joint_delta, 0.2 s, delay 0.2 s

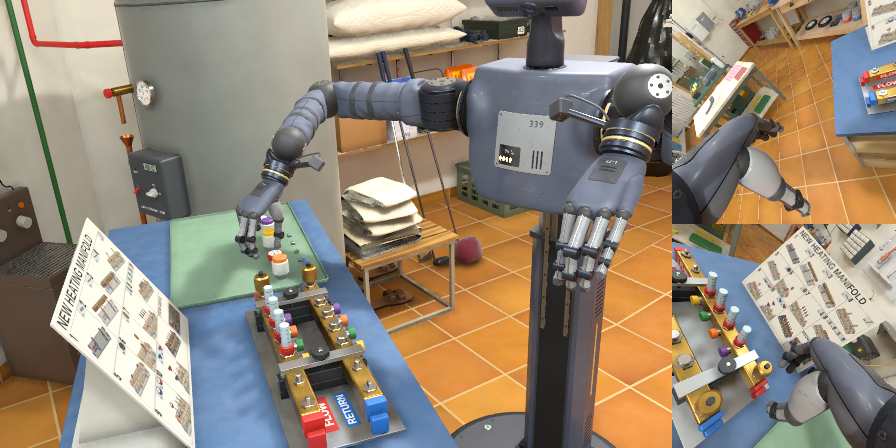R joints 83 84 -89 119 62 -52 44, 501 -369 151, 5 4 -100, 100 1 5, 49, tips 15 15 125, 24 79 125, 6 79 125, -10 41 65, -22 39 59. L joints 81 68 -55 119 72 -91 46, 500 300 307, 0 0 -100, -100 0 0, 96, tips 15 12 123, 21 -106 124, 4 -106 125, -13 -107 122, -28 -104 102. Torso joints 735. Base. Camera 1231 609 682, -64 -67 -38, -70 71 -8

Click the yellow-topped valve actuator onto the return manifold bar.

R470652486508585584340499t500500500i500500500m500501500r500499501l500500500 L504498501499502496499500 T497 B500500500
